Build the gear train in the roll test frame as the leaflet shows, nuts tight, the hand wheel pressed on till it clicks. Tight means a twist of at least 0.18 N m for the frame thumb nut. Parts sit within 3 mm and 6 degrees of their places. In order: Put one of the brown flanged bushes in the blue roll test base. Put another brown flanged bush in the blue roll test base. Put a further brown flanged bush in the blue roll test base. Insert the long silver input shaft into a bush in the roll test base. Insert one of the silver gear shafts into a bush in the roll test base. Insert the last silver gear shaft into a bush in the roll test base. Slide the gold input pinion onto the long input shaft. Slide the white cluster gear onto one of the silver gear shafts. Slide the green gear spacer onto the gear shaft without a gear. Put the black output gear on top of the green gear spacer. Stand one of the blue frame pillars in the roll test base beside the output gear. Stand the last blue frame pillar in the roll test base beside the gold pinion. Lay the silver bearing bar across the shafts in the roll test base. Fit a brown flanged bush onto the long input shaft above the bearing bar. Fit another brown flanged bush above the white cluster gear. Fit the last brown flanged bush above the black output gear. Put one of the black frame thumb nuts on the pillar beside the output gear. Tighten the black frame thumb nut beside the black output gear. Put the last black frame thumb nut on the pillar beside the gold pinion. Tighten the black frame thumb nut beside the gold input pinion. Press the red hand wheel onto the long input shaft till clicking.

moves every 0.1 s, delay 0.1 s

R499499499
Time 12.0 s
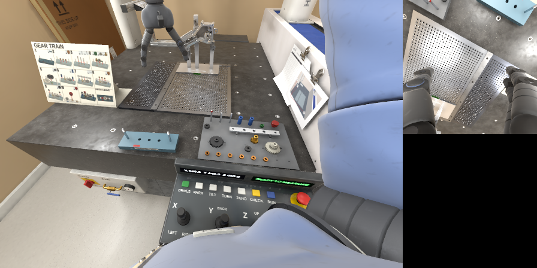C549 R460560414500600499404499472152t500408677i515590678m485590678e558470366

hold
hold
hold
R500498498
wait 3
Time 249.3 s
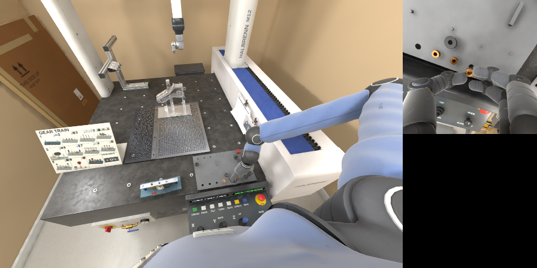C548 R556705343500600500589500545007t500483659i515515661m485509659e649566350

R462489496500516500500e466503528
R456492495500518499500m500499500e458506534
R454492494500519499500e454507534
R453492494500519500500e452506531
R453492494500518500500e451505529
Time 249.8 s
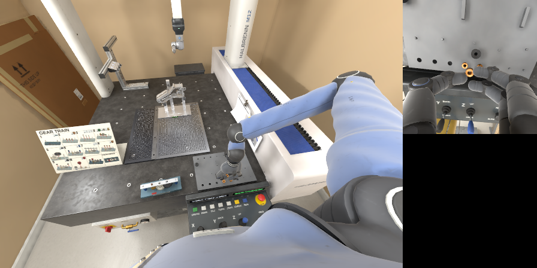C548 R536700341500600501598500518006t500483659i515515661m485508659e629568367

R453491494499518500500e450502526
R453492494499518500500e450502523
R453493494500519500500e449502521
R453493494500519500500
R453492494500518500500
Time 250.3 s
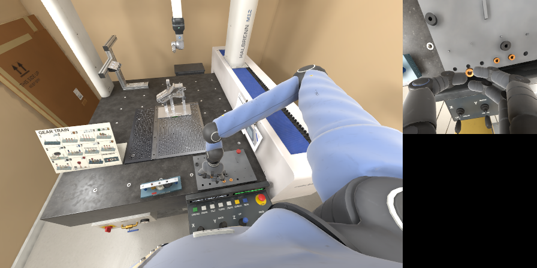C548 R511696339500600500599500484006t500483659i515515661m485507659e600570381

R454492494500518500500
R454492494500518500500e451498511
R453492494500519500500e443482512
R453492495501519500500e444481510
R453492495501518500500e451492505
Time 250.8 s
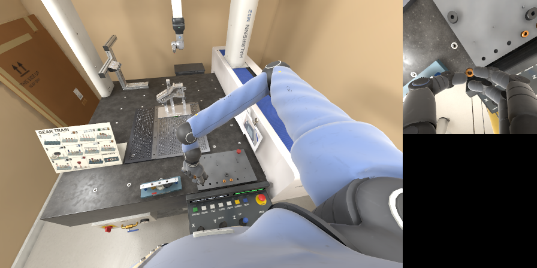C549 R486692336500600500587500451006t500483659i515515661m485507659e569567389

R454492494500518501500e459500501
R454492495500518501500e455488501
R454492495500518501500e450480499
R453492494500518500500e453489497
R453492494500519500500e459499495
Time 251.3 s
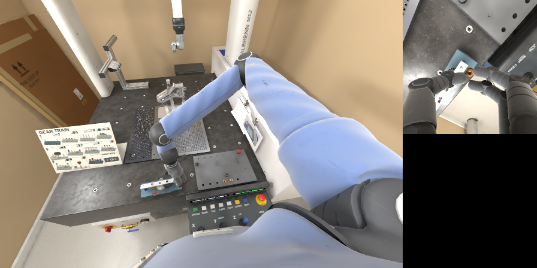C549 R462689335500600500565500424006t500483659i515515661m485507659e541561390

R453492494500519501500e463501494
R454492495500518501500e460489493
R455493495500518500500e456483491
R464494495500517500500e467490492
R474497496501515501500
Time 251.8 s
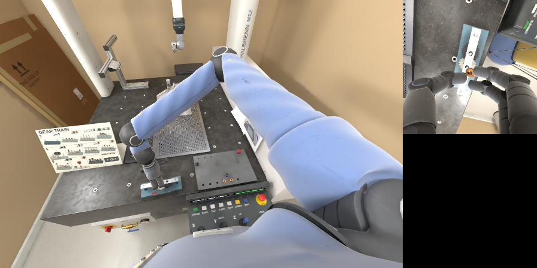C549 R437685332500600500536500407006t500483659i515515661m485507659e518556387

R480506497501510501500
R481513497
R487517498
R493516498
R498509499
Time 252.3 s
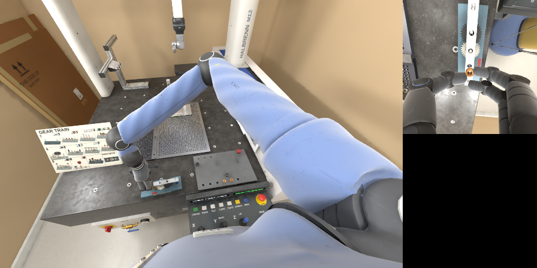C548 R427689332500600500521500402006t500483659i515515661m485507659e508560384

hold
hold
hold
hold
hold
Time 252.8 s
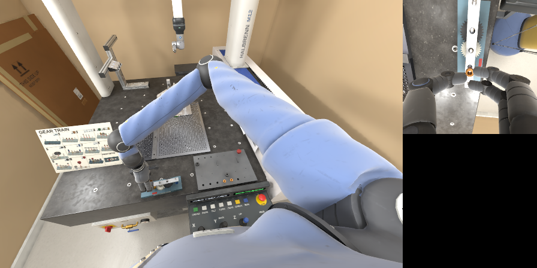C548 R426692332500600501521501402006t500483659i515515661m485507659e508562384

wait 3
R499500498
R499501498
R499501498
R499501498
hold
R500501499
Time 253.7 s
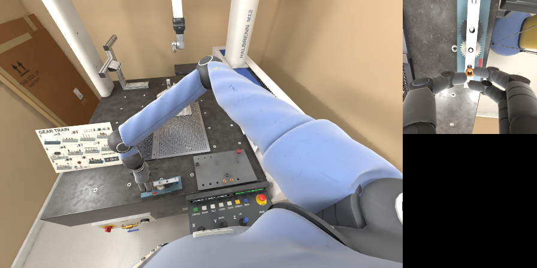C548 R426692331500600501521501402006t500483659i515515661m485507659e508563383

hold
R500501499
hold
R499501498
R499501498
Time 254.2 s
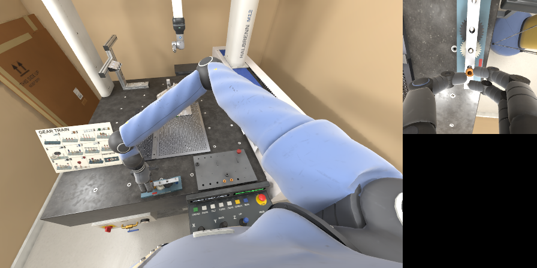C548 R426693332500600501521501402006t500483659i515515661m485507659e508563383

R499503499
R499504499
R499504499
R499504499500501500500
R500504499
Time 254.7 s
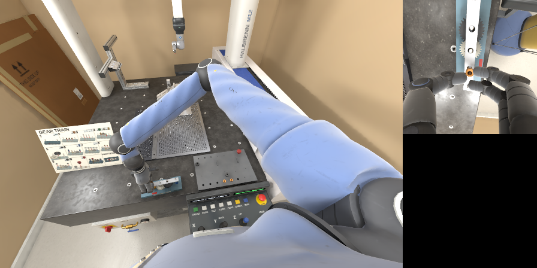C548 R426695331500600501521501402006t500483659i515515661m485507659e508565383

R500504499500500500500
R499504499
R499503499
R499502499
hold
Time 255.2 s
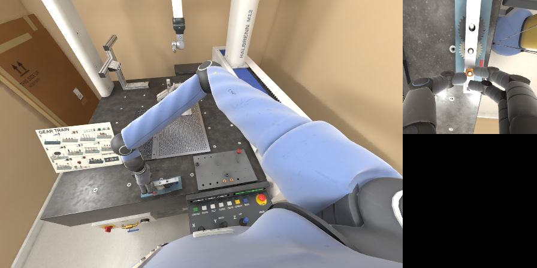C548 R426698332500600500521500402006t500483659i515515661m485507659e508567383

R500500498
R500500498
hold
R499501499
hold
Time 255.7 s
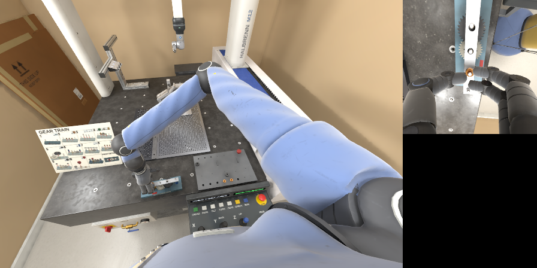C548 R426699331500600500521500402006t500483659i515515661m485507659e508567383

R499499499
hold
hold
R500499498
hold
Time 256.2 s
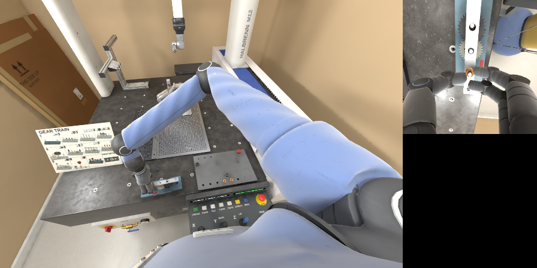C548 R426699332500600500521500402006t500483659i515515661m485507659e508567383

hold
hold
R499498499
R499496499
hold
R500498500
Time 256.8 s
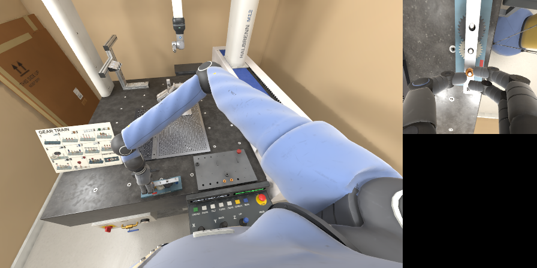C548 R426698331500600500521500402006t500483659i515515661m485507659e508567383

R500500500
hold
R499501498
hold
R499500499
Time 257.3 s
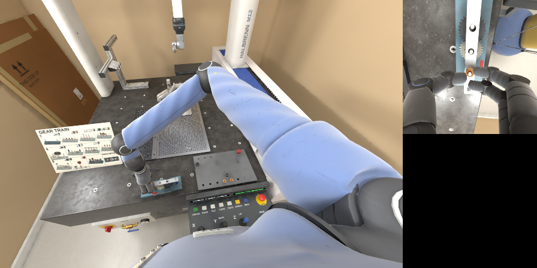C548 R426698332500600500521500402006t500483659i515515661m485507659e508567383

R500500499
R500501499
hold
R499501499
hold
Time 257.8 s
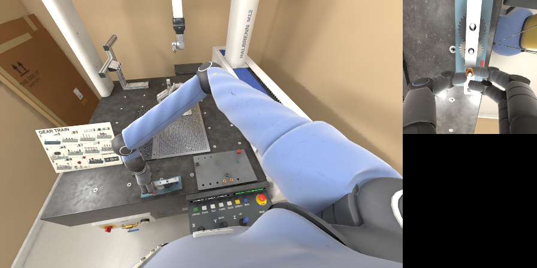C548 R426699332500600500521500402006t500483659i515515661m485507659e508568383

hold
hold
R500501498
R500502498t500502499i500496498
Rt500501500i500499499
Rt500499500i500501500m500501500
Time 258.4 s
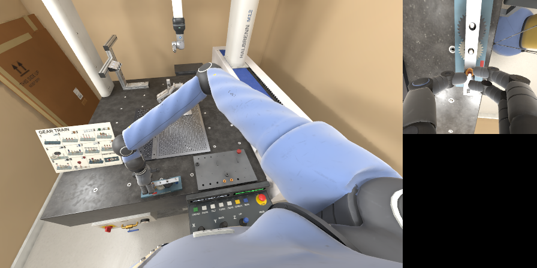C548 R426700332500600500521500402006t500483659i515515661m485507659e508568383

Rt500498500i500503500m500503500
Rt500496499i500504500m500504500
Rt500493500i500507500m500512501
Rm500512501
Rt500497500m500510501
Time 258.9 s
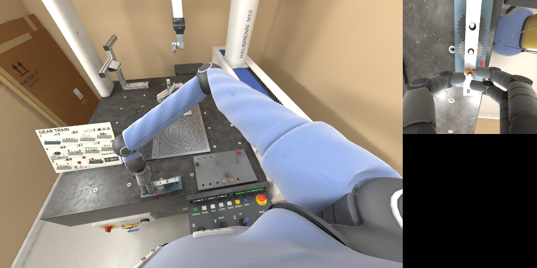C548 R426700332500600500521500402014t500479659i515519661m485512659e508568383

hold
hold
hold
hold
R501486499i500500499
R504473500
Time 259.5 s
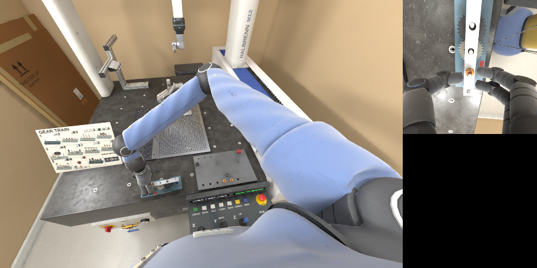C548 R426700332500600500521500402024t500476659i515523661m485522660e508568383

R514471500500497500500
R523478500500493499500
R528488501500488499500
R529497502499484499500e524491507
R534502503499482500500e529492507
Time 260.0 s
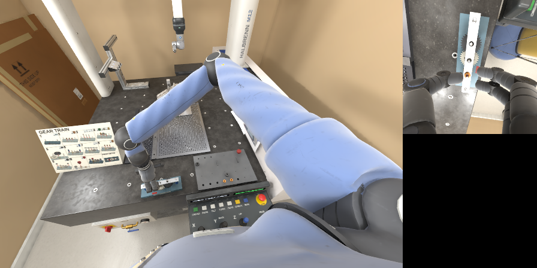C548 R435689332500600501530501405024t500476659i515522660m485522660e516560386

R538503502500482500500
R542504502500481500500
R542504502500482499500
R543504503500482499500
R542504502500482500500
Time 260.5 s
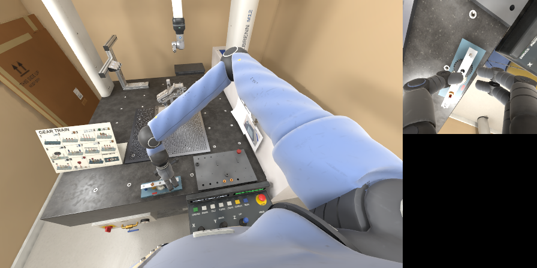C548 R456691334500600500561500420024t500476659i515523660m485522660e533557390

R542504502500482500500e541497503
R542504502500482499500e539494503
R542504503500481499500
R541504502500482499500
R542504502500482500500
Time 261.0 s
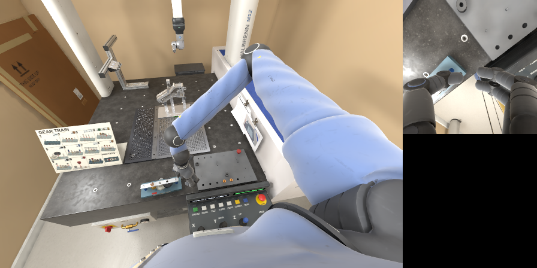C549 R479694336500600500584500446024t500476659i515523660m485522660e553555391

R543504502500482500500
R541504503500482500500e559512492
R542504502500481499500e560516489
R542504502500482499500e561513487
R541504503500482500500e565515481
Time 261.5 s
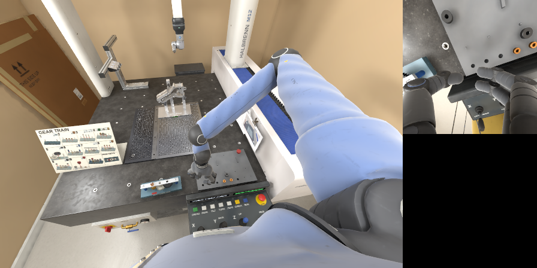C548 R501696337500600500597500478024t500476659i515523660m485522660e580558388

R541504503500482500500e565513478
R542504502501482500500e559508476
R541504502501482500500e562510472
R541504502500482499500e563511469
R542504503500482499500
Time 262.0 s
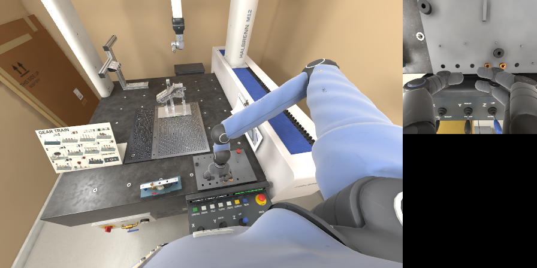C548 R524699339500600500599500511024t500476659i515523660m485522660e612564377

R540504503501482500500
R529503502501483500500
R518503500500485500500
R514511500500491500500e525511480
R516519500e525518477
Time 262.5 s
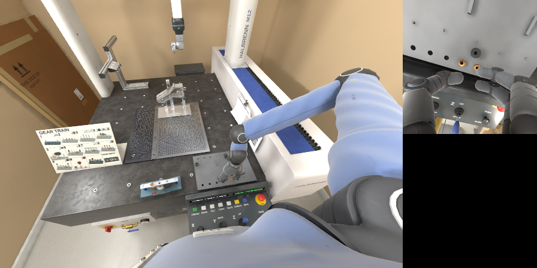C548 R541702341500600500591500542024t500476659i515523660m485522660e633565364

R512520500e518516483
R505516500e508511491
R500509499
hold
hold
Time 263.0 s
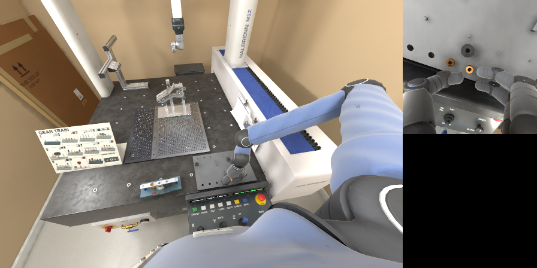C548 R546711341500600500590500544024t500476659i515523660m485522660e639572358

hold
hold
hold
hold
R500503498500499499500
